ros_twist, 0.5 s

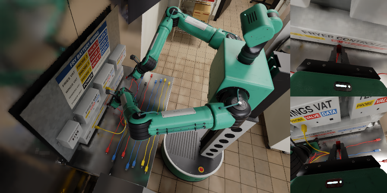R 641 -26 210, 62 0 -78, -2 -100 -1, 14. L 734 134 62, 59 -1 -80, -1 -100 0, 14. Base. Camera 366 725 1043, 12 -60 -79, -96 -27 5

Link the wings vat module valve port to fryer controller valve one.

right_twist: {linear: {x: 0.001, y: 0.000, z: -0.001}, angular: {x: 0.00, y: 0.00, z: 0.00}}
right_gripper: {position: 0.000}
left_twist: {linear: {x: -0.007, y: 0.000, z: 0.000}, angular: {x: 0.00, y: 0.00, z: 0.00}}
left_gripper: {position: 0.000}
cmd_vel: {linear: {x: 0.000, y: 0.000}, angular: {z: 0.000}}
